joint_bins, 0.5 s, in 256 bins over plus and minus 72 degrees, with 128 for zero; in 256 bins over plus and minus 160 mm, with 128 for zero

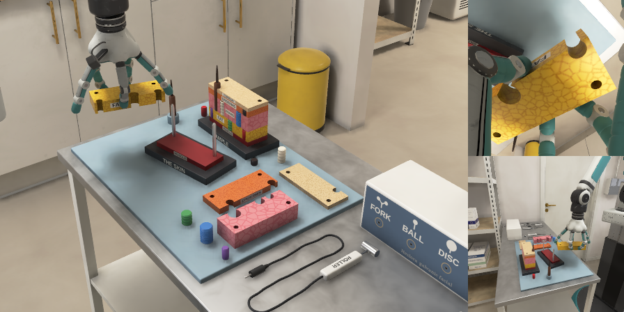R joints 13 22 128 0 29 -68, 456 -86 159, 1 0 -100, 57 82 0, 57, tips 0 -36 146, 97 -32 141, 21 30 146, -20 30 146, -99 -32 140. Torso joints 821. Base. Camera -431 -963 793, 70 46 -54, 55 -84 0

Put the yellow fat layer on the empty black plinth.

146 138 103 128 143 196 68 128 128 128 125 129 129 129 128 128 128 128 128 129 128 129 128 128 128 128
